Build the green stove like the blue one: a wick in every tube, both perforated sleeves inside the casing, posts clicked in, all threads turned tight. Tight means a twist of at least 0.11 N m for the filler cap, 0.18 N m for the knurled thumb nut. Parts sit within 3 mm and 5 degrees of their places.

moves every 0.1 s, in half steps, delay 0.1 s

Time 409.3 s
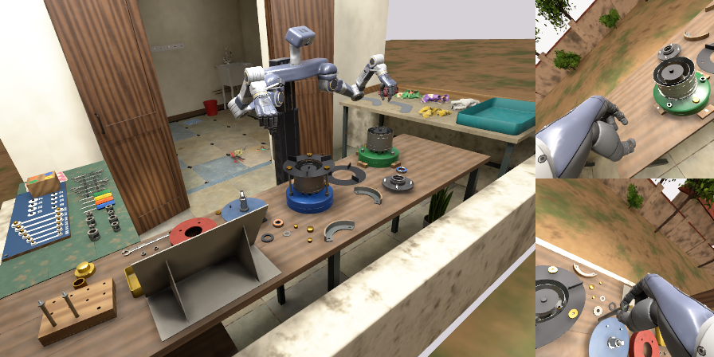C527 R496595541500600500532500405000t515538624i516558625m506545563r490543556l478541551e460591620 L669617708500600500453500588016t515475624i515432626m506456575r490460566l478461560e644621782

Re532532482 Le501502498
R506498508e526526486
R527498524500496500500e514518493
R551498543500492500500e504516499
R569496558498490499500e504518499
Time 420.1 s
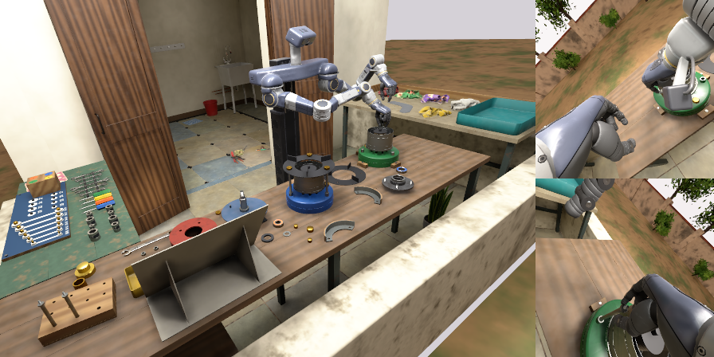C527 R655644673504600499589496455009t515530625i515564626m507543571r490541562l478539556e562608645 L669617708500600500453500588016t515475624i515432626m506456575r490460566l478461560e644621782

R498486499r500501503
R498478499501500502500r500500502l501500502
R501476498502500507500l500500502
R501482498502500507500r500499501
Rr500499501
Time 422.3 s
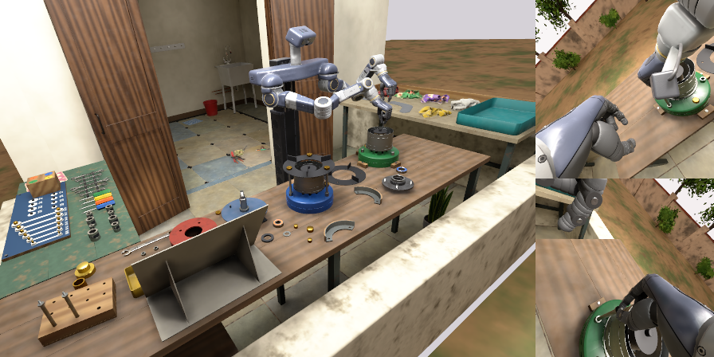C527 R655640673500600500589500455000t515538625i516555626m507543568r490541560l479540554e563605646 L669617708500600500453500588016t515475624i515432626m506456575r490460566l478461560e644621782

R496520501e500504500
R496528501499500502500
R496532499i501494498
R498532499t501508498i501493498m500501499
Rt501509498i501492498r499500499l500500499
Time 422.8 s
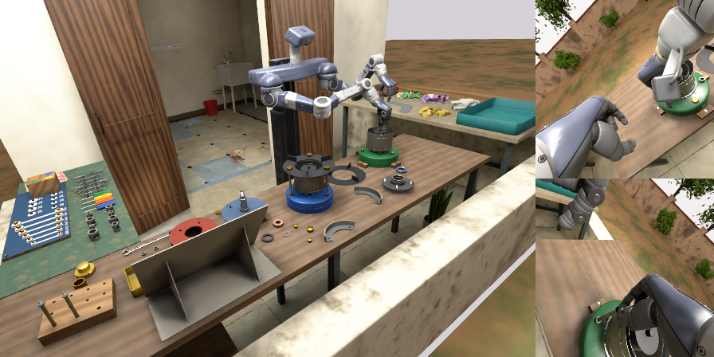C527 R655640673502600500589498455000t515538625i516554625m507543568r490541560l479540554e563605646 L668617708500600500453500588016t515475624i515432626m506456575r490460566l478461560e644621782

Rt501510497m500501498r499501498
Rm500500498l500501499
Rr500501498l500501499
Rm500500499
R496526499
R496516499
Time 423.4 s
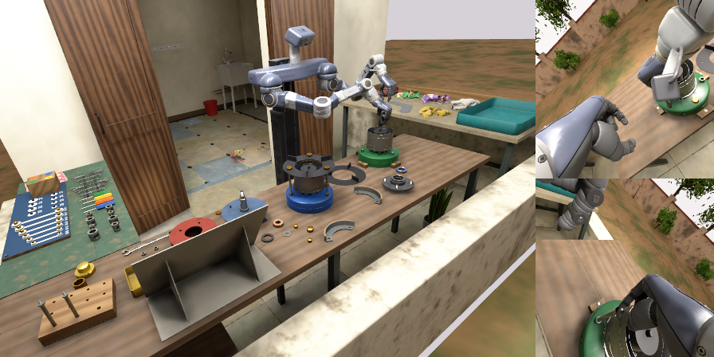C527 R655640673501600500589499455000t515538625i516553626m507544565r490542558l478541553e563605646 L669617708500600500453500588016t515475624i515432626m506456575r490460566l478461560e644622782

R496504499
R496494501
R496490501m500500499
R496490501t501509498
hold
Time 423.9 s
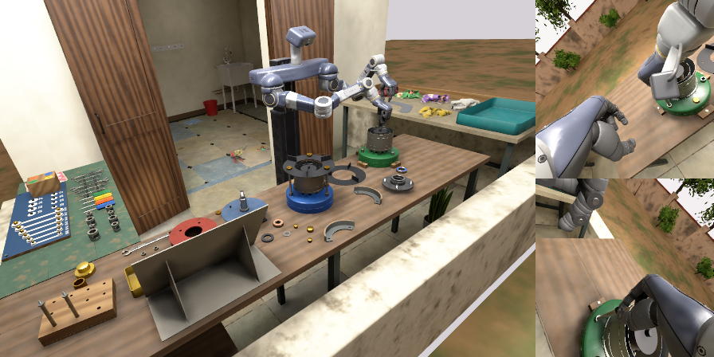C527 R655640673500600500589500455000t514538625i516554626m507544564r490542558l478541553e563604646 L669617708500600500453500588016t515475624i515432626m506456575r490460566l478461560e644621782

Rt502509497i502491497
Rt502509497
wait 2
Rt501504499i500496499
Rt501500500i499500500
Rt500498500i500501500
Rt500497500i500502500
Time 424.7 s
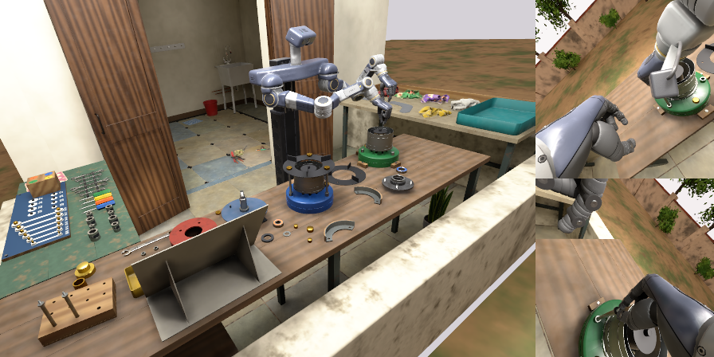C527 R655639673500600500589500455000t514537625i516555626m507544564r490542558l478541553e563604646 L669617708500600500453500588016t515475624i515432626m506456575r490460566l478461560e644621782

Rt500497500i500504500
Rt501493499i499508499m500499503r500500502l500500501
Rm500498504r500500503l500500503
Rt501497500m500499507r500500504l501498505
Rt501500500r500498505
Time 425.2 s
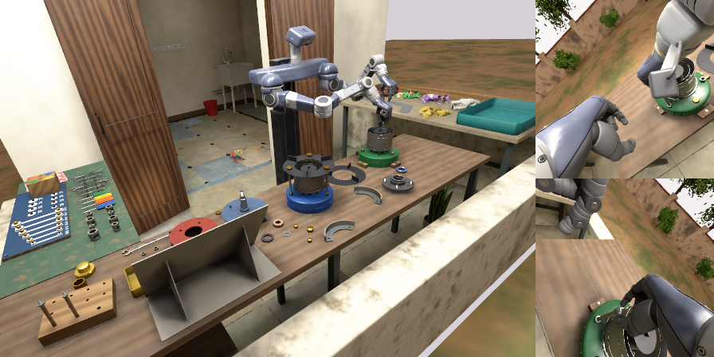C527 R655639673500600500589500455008t514530624i516562625m507543569r490542561l478541556e564604646 L669617708500600500453500588016t515475624i515432626m506456575r490460566l478461560e644621782

Rm499501504l500500502
Rm499500502r500499503l500500502
Ri500499500m500500502
hold
Rr500500501l501499501
hold
R498494501 L496494501
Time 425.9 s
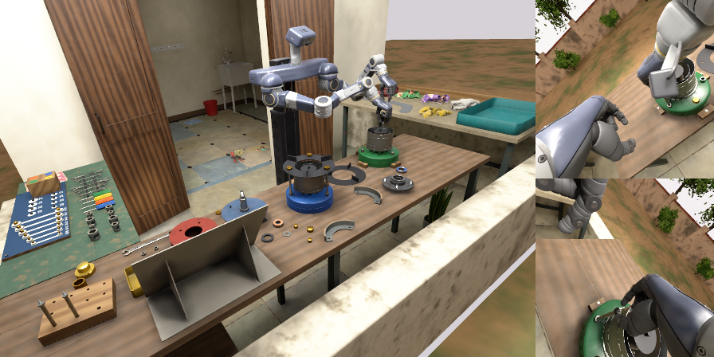C527 R655639673500600500589500455007t515531624i516562625m507543574r490540566l479539560e563604646 L669617708500600500453500588016t515475624i515432626m506456575r490460566l478461560e644621782

R498484501e502484501 L496486501e499486502
R498472501e500468500 L498472501e498472501
R496458499e500458500 L498458501e498460499
R496448499e501454502 L496448501e502452499
R496444499e503452503 L496444501e507450498
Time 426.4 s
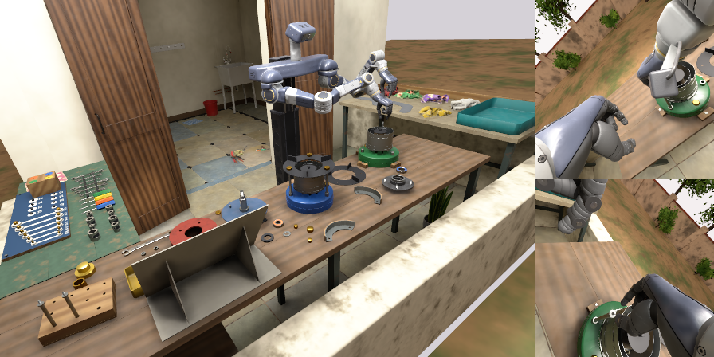C527 R655630673500600500589500455007t515531624i516562625m507543574r490540566l479539560e564595646 L669609708500600500453500588016t515475624i515432626m506456575r490460566l478461560e644613782

R498454501e501458502 L498454501e505458497
R498464501e501464502 L498464499e501466498
R498464501e501464502 L498464499e498464499
R496456501e501460502 L496456501e500458500
R496456501e501460502 L495456503e500460500
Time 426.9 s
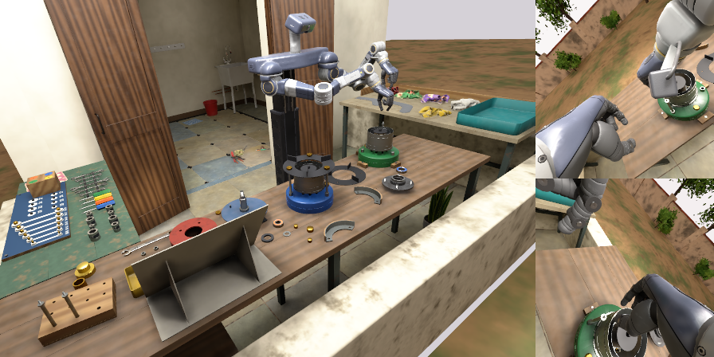C527 R655619673500600500589500455007t515531624i516562625m507543574r490540566l479539560e564584646 L669597708500600500453500588016t515475624i515432626m506456575r490460566l478461560e645601782

R496458501e501460502 L496458501e500462500
R498462501e501460502 L498462501e498464499
R498460501e501458502 L498460499e500462500
R496462499e501462502 L498462501e498464499
R496472499e499468502 L496472501e494472500
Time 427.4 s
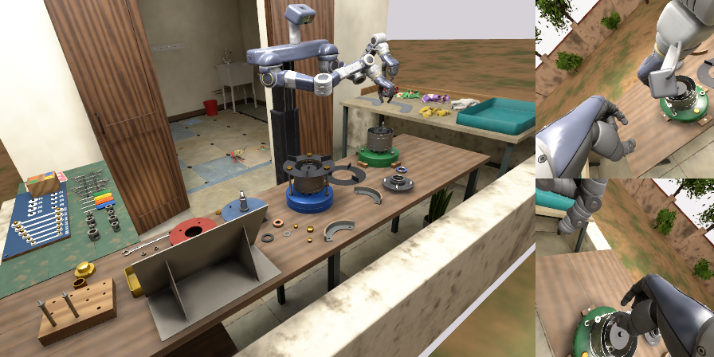C527 R655608673500600500589500455007t515531624i516562625m507543574r490540566l479539560e564573646 L669586708500600500453500588016t515475624i515432626m506456575r490460566l478461560e644591782

R496488501e501482502 L496488501
hold
hold
hold
hold
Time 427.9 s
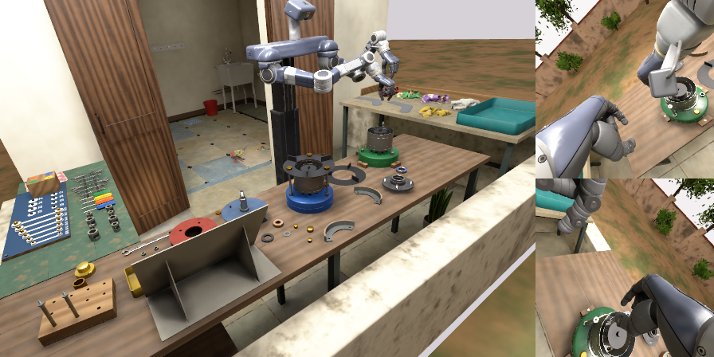C527 R655607673500600500589500455007t515531624i516562625m507543574r490540566l479539560e563571646 L669585708500600500453500588016t515475624i515432626m506456575r490460566l478461560e644589782

L496496501
B500497500
B501492500
B502485500
B504479500
B505473500
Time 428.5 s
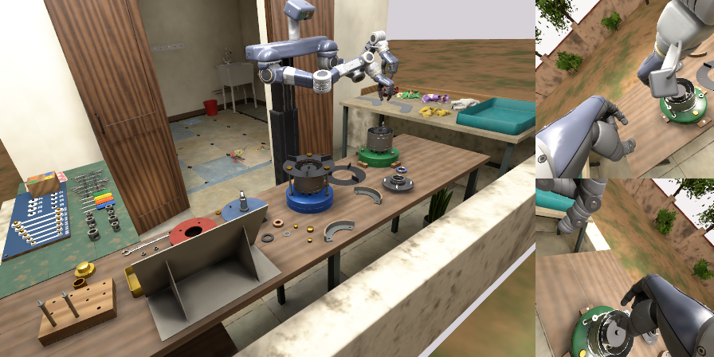C527 R652607670500600500589500455007t515531624i516562625m507543574r490540566l479539560e559571642 L666585706500600500453500588016t515475624i515432626m506456575r490460566l478461560e639589778

B505467499
B506461499
B507457500
B508452500
B508447499
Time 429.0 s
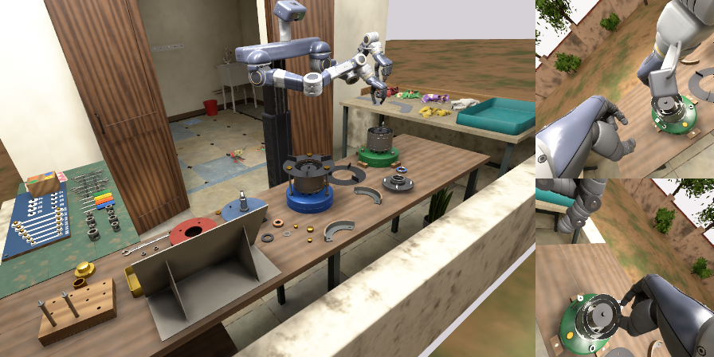C527 R637607656500600500589500455007t515531624i516562625m507543574r490540566l479539560e543571627 L651585691500600500453500588016t515475624i515432626m506456575r490460566l478461560e623589764

B509443499
B510440499
B510436499
B511433500
B511431500
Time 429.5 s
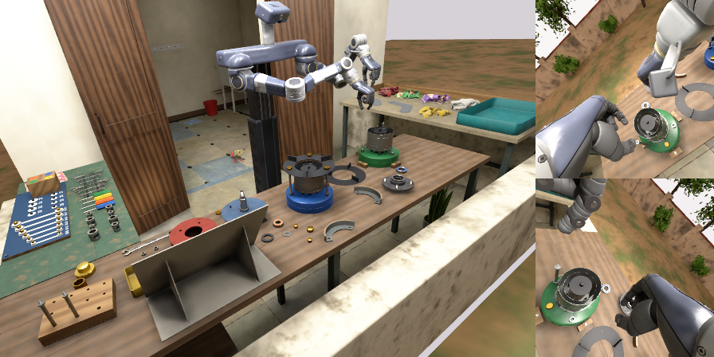C527 R612607633500600500589500454007t515531624i516562625m507543574r490540566l479539560e517571605 L626585668500600500454500589016t515475624i515432626m506456575r490460566l478461560e598589741

B511430499
B511429499
B512428499
B512427499
B512428499
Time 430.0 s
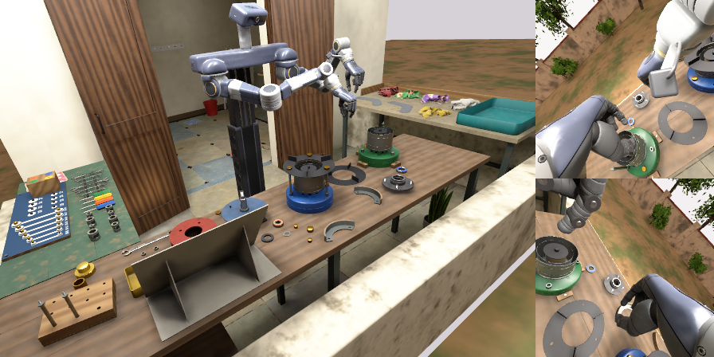C527 R582607607500600500589500454007t515531624i516562625m507543574r490540566l479539560e487571578 L596585642500600500454500589016t515475624i515432626m506456575r490460566l478461560e569589714

B511429500
B511431500
B511433499
B510436499
B509439499
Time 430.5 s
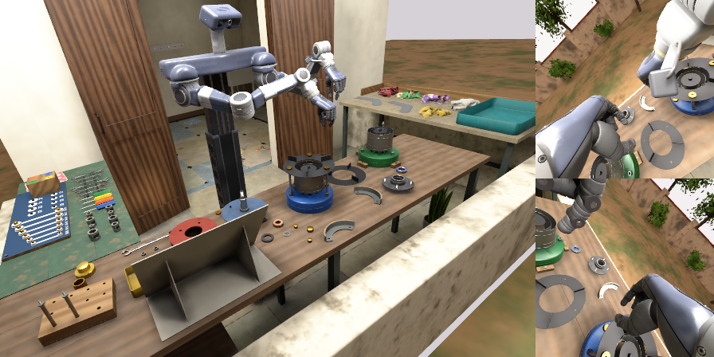C527 R553607581500600500589500454007t515531624i516562625m507543574r490540566l479539560e459571553 L568585616500600500454500589016t515475624i515432626m506456575r490460566l478461560e540589689

B509443500
B509446500
B508451499
B507456499
B506461500
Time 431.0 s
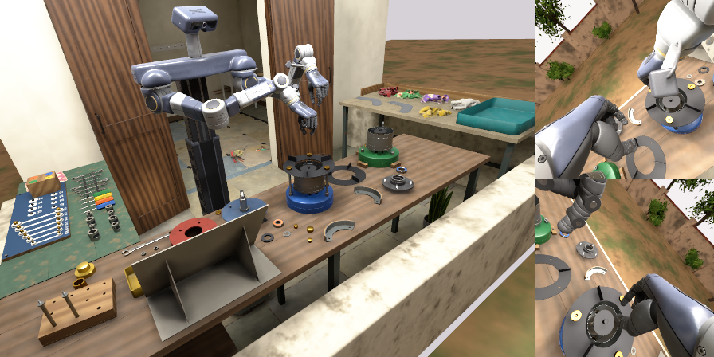C527 R531607561500600500589500454007t515531624i516562625m507543574r490540566l479539560e437571534 L545585596500600500454500589016t515475624i515432626m506456575r490460566l478461560e519589669

B506466500
B505472500
B504478500
B502485500
B501491499
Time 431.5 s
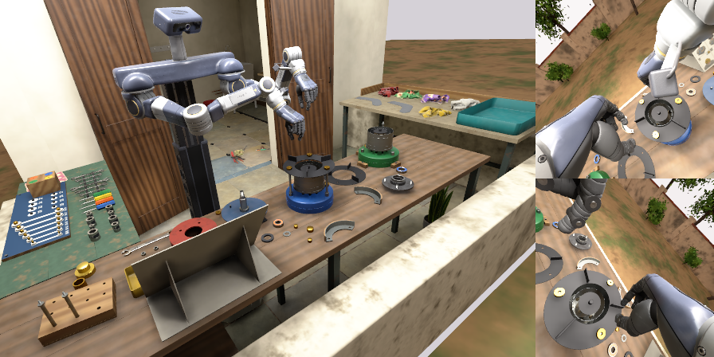C527 R519607550500600500589500454007t515531624i516562625m507543574r490540566l479539560e427571525 L533585585500600500454500589016t515475624i515432626m506456575r490460566l478461560e508589660

hold
hold
hold
hold
hold
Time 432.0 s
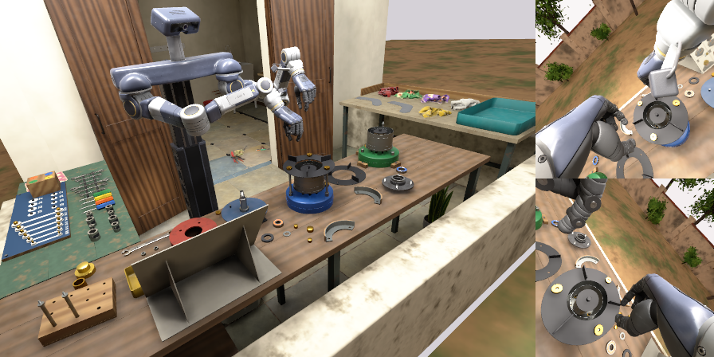C527 R518607550500600500589500454007t515531624i516562625m507543574r490540566l479539560e426571524 L533585585500600500454500589016t515475624i515432626m506456575r490460566l478461560e508589659

hold
hold
hold
hold
R474504483500502500500t500495500i499505500
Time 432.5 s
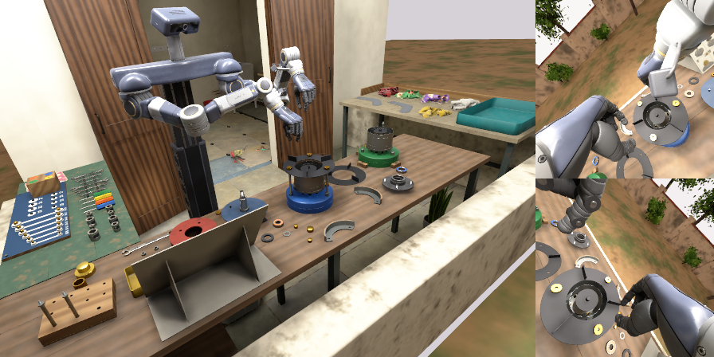C527 R518607549500600500589500454007t515531624i516562625m507543574r490540566l479539560e426571524 L532585584500600500454500589016t515475624i515432626m506456575r490460566l478461560e508589659

R447510459500506500500
R425516439500510500500
R414516434500510500500t500499500e435524433
R411518431500510500500e428524435
R412520433500510500500e426528445
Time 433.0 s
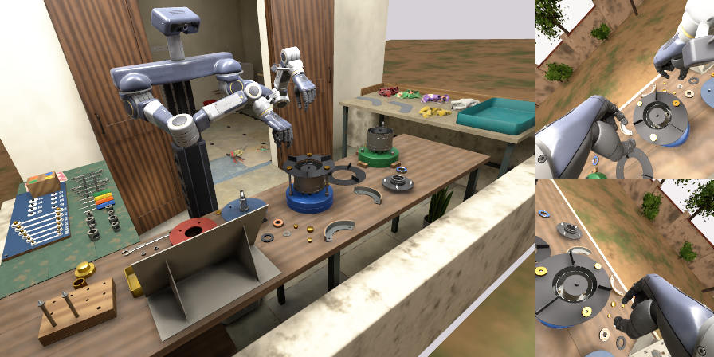C527 R501610536500600500585499448014t515526624i515567625m507543574r490540566l479539560e410578508 L532585584500600500454500589016t515475624i515432626m506456575r490460566l478461560e508589659

R414520434499510502500e424528453
R413518431499510502500e418526457
R411518431500510500500e413526462
R411518431502510501500e409526469
R413516429502512501500e409522476
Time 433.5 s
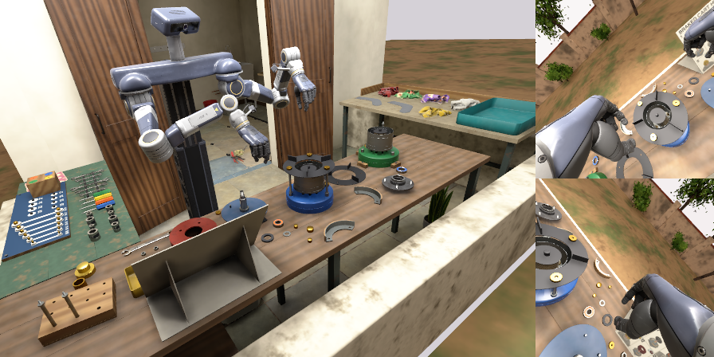C527 R478616517501600500580499440014t515526624i515567625m507543574r490540566l479539560e386586496 L532585584500600500454500589016t515475624i515432626m506456575r490460566l478461560e508589659

R413514431499512502500e408518482
R411510431499510502500e406518489
R411506431499510502500e404514495
R411504431500510500500e406510502
R413502431500510500500
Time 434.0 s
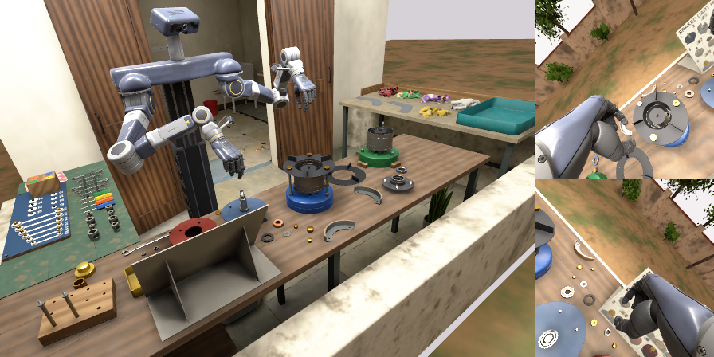C527 R455619497500600500573500432014t515526624i515567625m507543574r490540566l479539560e360591494 L532585584500600500454500589016t515475624i515432626m506456575r490460566l478461560e508589659

R411500429500510500500
R411498429500510500500
R411498431499510502500e420502522
R411498431499510502500e425496524
R413498429500512500500e431498527
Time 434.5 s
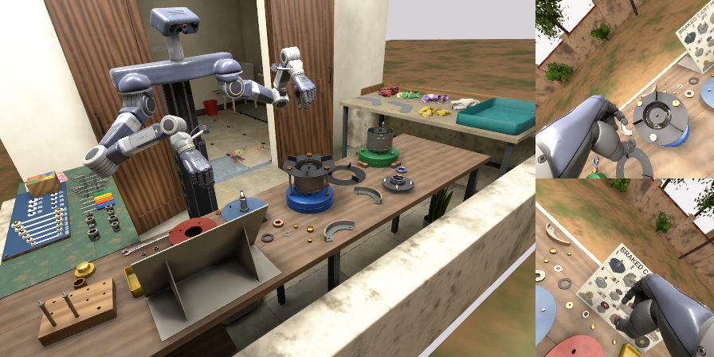C527 R431619478500600500566500425014t515526624i515567625m507543574r490540566l479539560e336593500 L532585584500600500454500589016t515475624i515432626m506456575r490460566l478461560e508589659

R413500429500512500500e436500531
R411500431500510500500
R411500431500510500500
R413502431500510500500
R413504429498510499500e465496524
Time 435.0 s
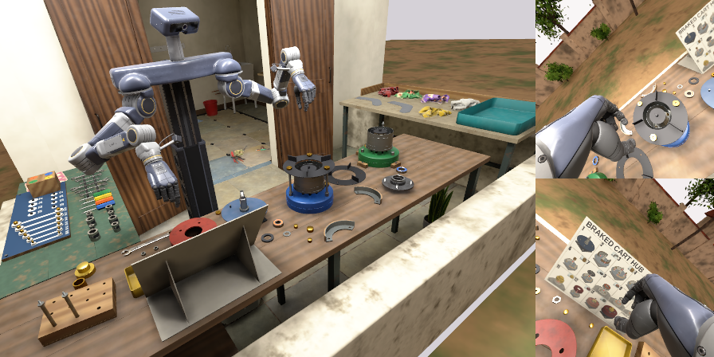C527 R408619458500600500558500419014t515526624i515567625m507543574r490540566l479539560e322594508 L532585584500600500454500589016t515475624i515432626m506456575r490460566l478461560e508589659

R413512431499512502500e468494520
R415520432499512502500e476498519
R416526434498510499500e485506519
R416534434498510499500e487508517
R418540437500510500500e493506511
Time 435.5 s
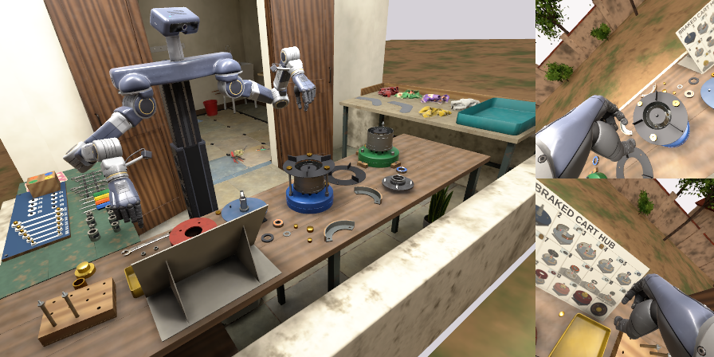C527 R385625439500600500550500413014t515526624i515567625m507543574r490540566l479539560e316594514 L532585584500600500454500589016t515475624i515432626m506456575r490460566l478461560e508589659

R419542437500512500500e499506504
R419542437498512499500e504504499
R419542437498510499500e508502494
R421542438500510500500e512496487
R422542436499510502500
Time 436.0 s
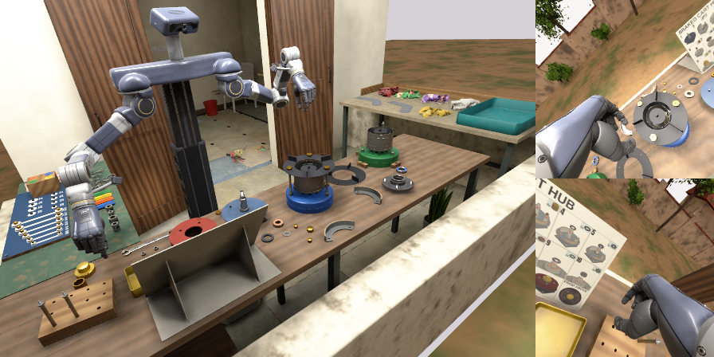C527 R363636421501600501541500409014t515526624i515567625m507543574r490540566l479539560e317594513 L532585584500600500454500589016t515475624i515432626m506456575r490460566l478461560e508589659

R420540435498510501500
R423540440498512499500
R435532449498510499500
R452524462498506501500
R474512481499504502500
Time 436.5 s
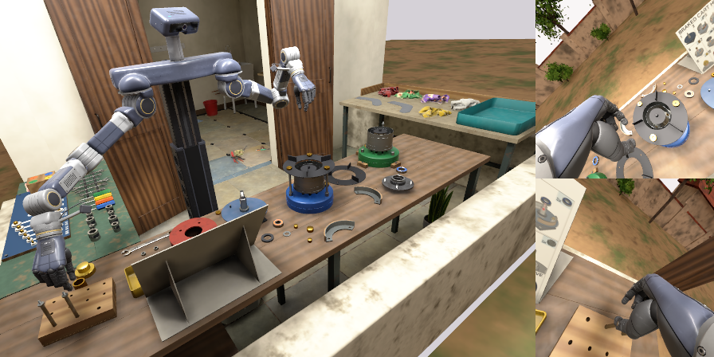C527 R344647405501600500533500406014t515526624i515567625m507543574r490540566l479539560e325592505 L532585584500600500454500589016t515475624i515432626m506456575r490460566l478461560e508589659

R489502495
hold
R499498502
hold
hold
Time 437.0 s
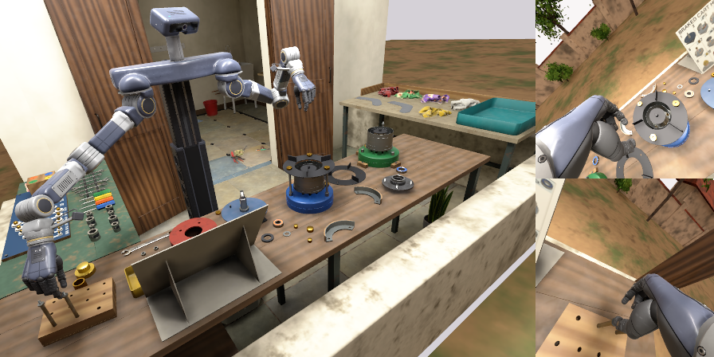C527 R341648403500600500532500405014t515526624i515567625m507543574r490540566l479539560e326591504 L532585584500600500454500589016t515475624i515432626m506456575r490460566l478461560e508589659

hold
hold
R501498504
R503498505
hold
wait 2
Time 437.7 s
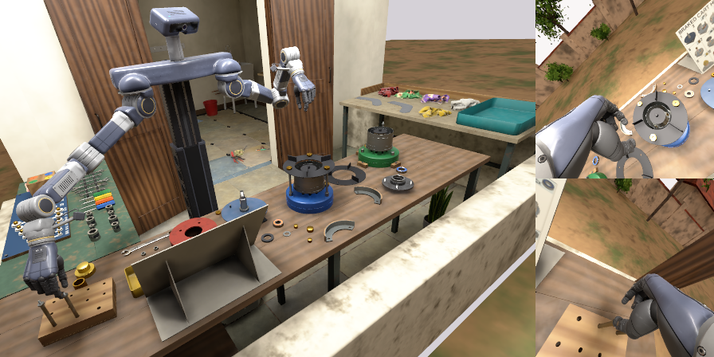C527 R342648404500600500532500405014t515526624i515567625m507543574r490540566l479539560e326591505 L532585584500600500454500589016t515475624i515432626m506456575r490460566l478461560e508589659

R487508511
R476518519
R479526515
R492530508
R497532503
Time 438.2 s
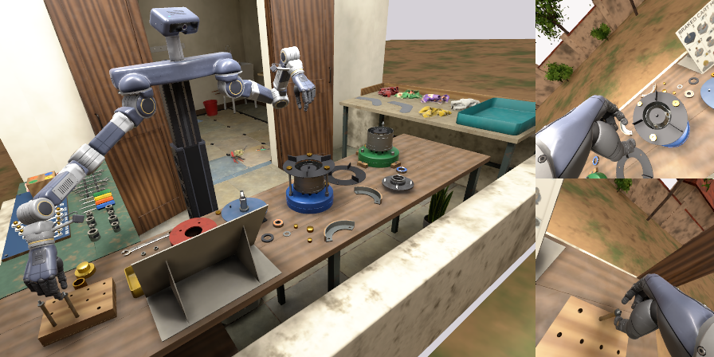C527 R338654406500600500532500405014t515526624i515567625m507543574r490540566l479539560e325594507 L532585584500600500454500589016t515475624i515432626m506456575r490460566l478461560e508589659

R499530502
R501518502
R499506502
hold
hold
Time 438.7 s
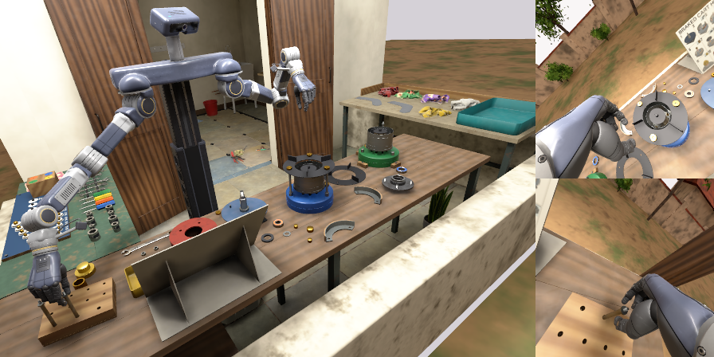C527 R338658406500600500532500405014t515526624i515567625m507543574r490540566l479539560e327596507 L532585584500600500454500589016t515475624i515432626m506456575r490460566l478461560e508589659

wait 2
Rt500504500i500496500
Rt500505500i500495500
Rt500505500i500495500
Rt500504500i501495500
Rt500504500i501495500
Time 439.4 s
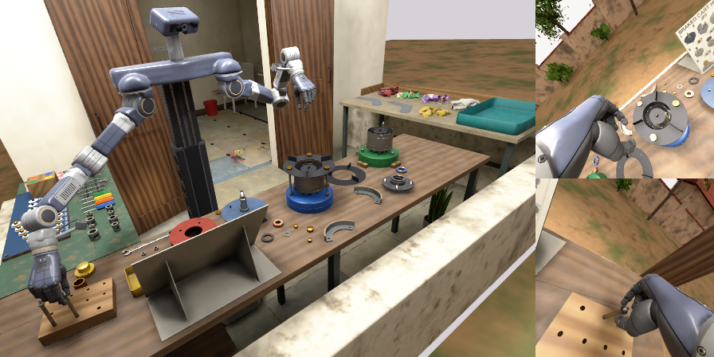C527 R338658406500600500532500405006t515531624i515562625m507543574r490540566l479539560e327596506 L532585584500600500454500589016t515475624i515432626m506456575r490460566l478461560e508589659

Rt500504500i501495500
Rt500504500i500495500
Rt500501500i500497500
Rt500504498i500495498r500500499l500500499
Rt501509497i502491496m500500497r500500497l500500498
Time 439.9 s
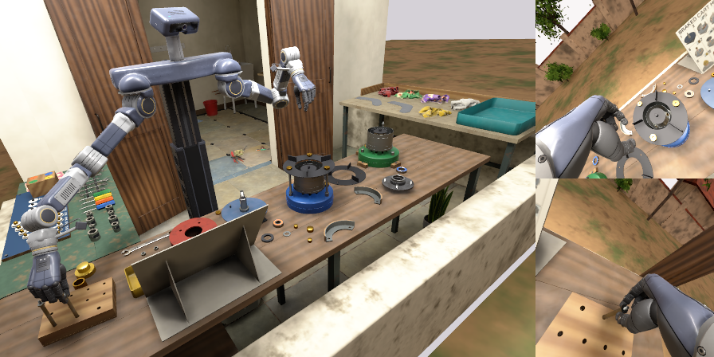C527 R338658406500600500532500405001t515534625i516557626m507543574r490540566l479539560e327596506 L532585584500600500454500589016t515475624i515432626m506456575r490460566l478461560e508589659

Rt501512496i502489496l501500497
Rm500500497r500500497
Rm500500497r500500497l501501497
Rm500500497r500500497
Rm500500497r500500497l500500498
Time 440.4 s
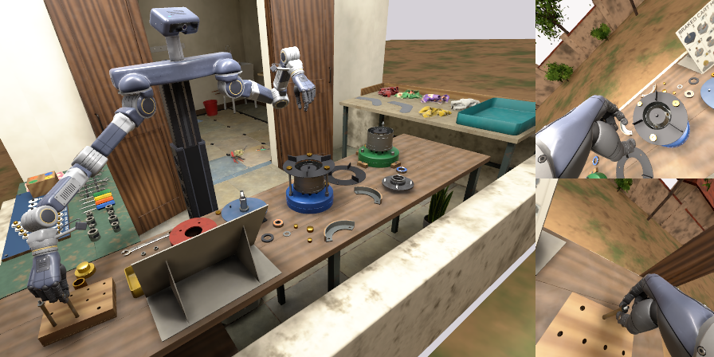C527 R338658406500600500532500405000t515536624i516556625m507543569r490540562l479539556e327596507 L532585584500600500454500589016t515475624i515432626m506456575r490460566l478461560e508589659

R499492504m500500497r500500497l500500498
R499474504e487488503
R499454502m500500497r500501498l500501498e481480503
R499440502
R501436504
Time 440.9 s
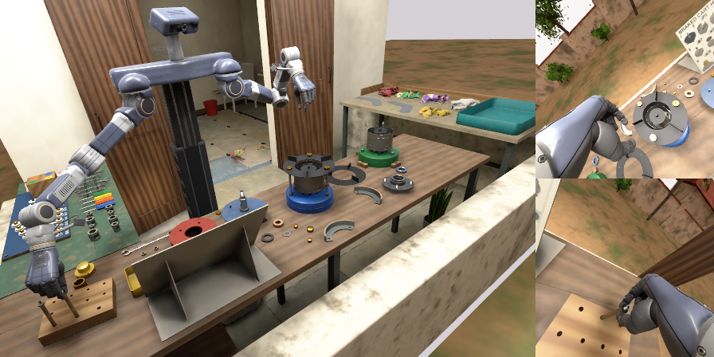C527 R338652406500600500532500405000t515536624i516556625m507544565r490541558l479540552e323593507 L532585584500600500454500589016t515475624i515432626m506456575r490460566l478461560e508589659

R505428505t502510497m500501498r500501499l500501499
R506418508
R510408511e477466502
R510404515r499501499l500501499e477462500
R512400516e482460499
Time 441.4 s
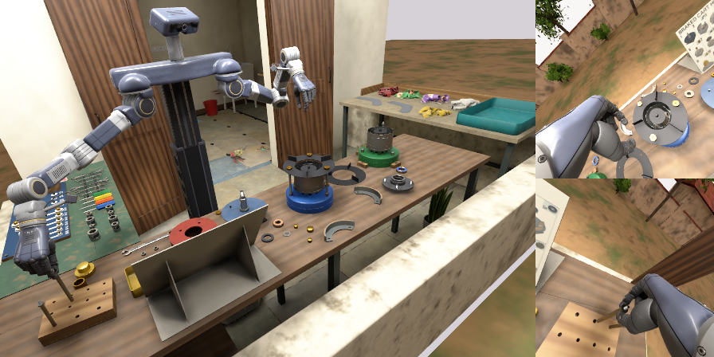C527 R340631408500600500532500405000t515536624i516556625m507545563r490542557l478541551e317585508 L532585584500600500454500589016t515475624i515432626m506456575r490460566l478461560e508589659

R516402519e484460498
R529418531e482470506
R541434542e482484512
R544436545e485484510
R539430541e486474507
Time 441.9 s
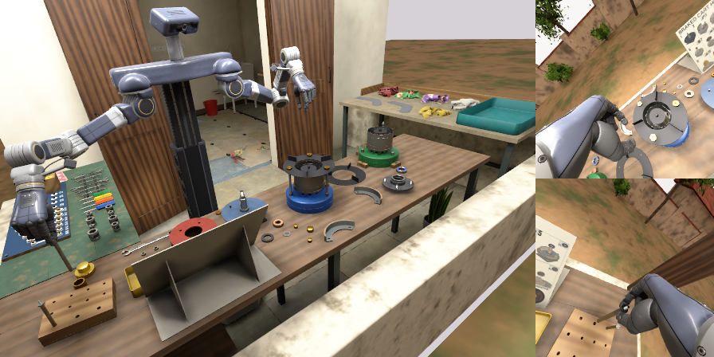C527 R347609415500600500531500405000t515536624i516556625m507545563r490542556l478542551e311578510 L532585584500600500454500589016t515475624i515432626m506456575r490460566l478461560e508589659

R529434531e492468500
R517448521
R508470510
R503488505
hold
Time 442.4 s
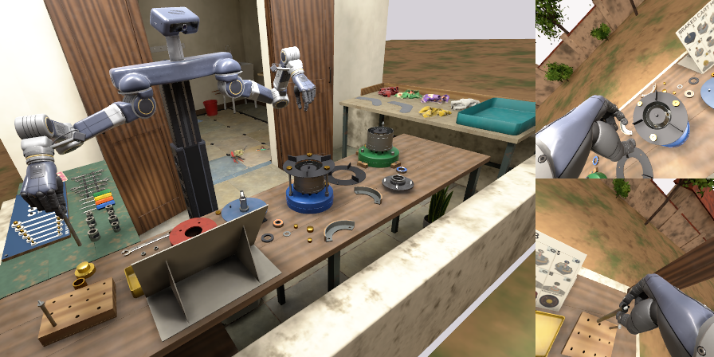C527 R353596421500600500532500405000t515536624i516556625m507545563r490542556l478542551e310573510 L532585584500600500454500589016t515475624i515432626m506456575r490460566l478461560e508589659

hold
hold
hold
hold
B500502500
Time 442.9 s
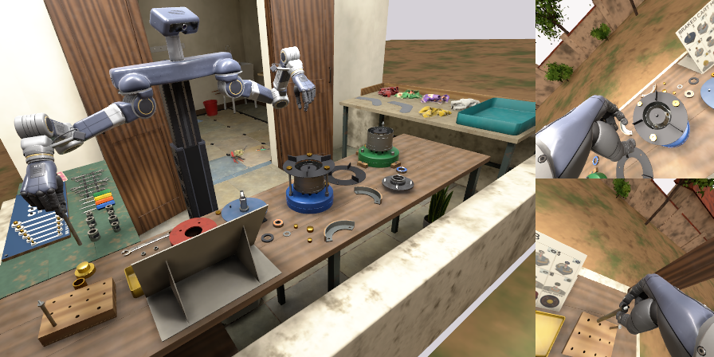C527 R353596421500600500532500405000t515536624i516556625m507545563r490542556l478542551e310573510 L532585584500600500454500589016t515475624i515432626m506456575r490460566l478461560e508589659

B499506500
B498511500
B497515500
B497519500
B496523500
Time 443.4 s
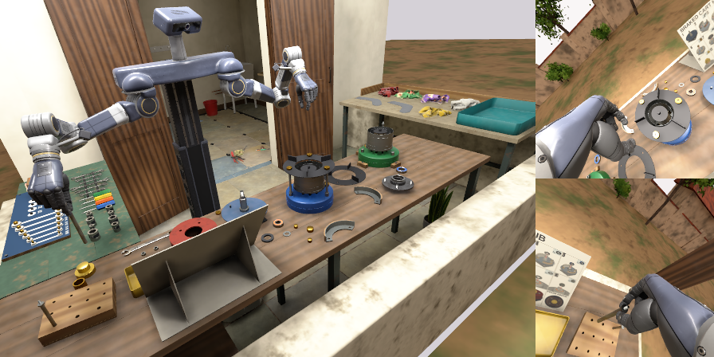C527 R358596425500600500532500405000t515536624i516556625m507545563r490542556l478542551e315573514 L536585588500600500454500589016t515475624i515432626m506456575r490460566l478461560e512589664

B495527500
B495531500
B495535500
B494538500
B493542501
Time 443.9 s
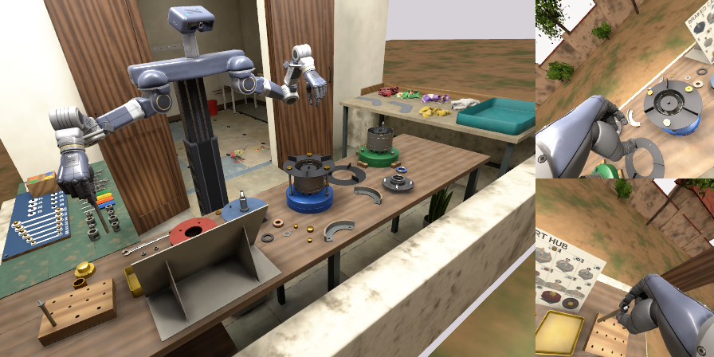C527 R371596437500600501532500405000t515536624i516556625m507545563r490542556l478542551e328573526 L550585600500600500454500589016t515475624i515432626m506456575r490460566l478461560e526589675

L501500504 B492546501
B491549500
B491552500
B491555500
B491558500
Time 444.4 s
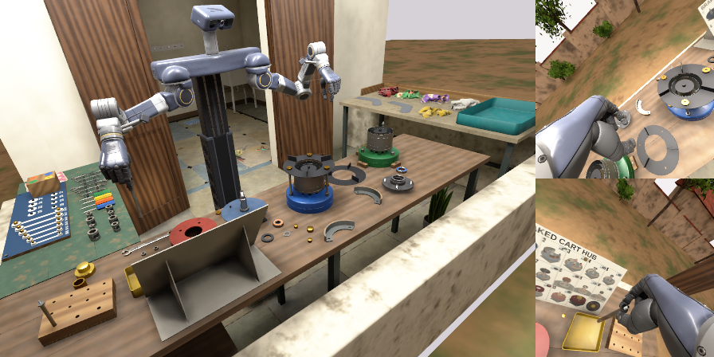C527 R392596455500600500532500405000t515536624i516556625m507545563r490542556l478542551e349573544 L570585619500600500454500589016t515475624i515432626m506456575r490460566l478461560e546589694

B490560500
B489562501
B489564501
B489567501
B489569500
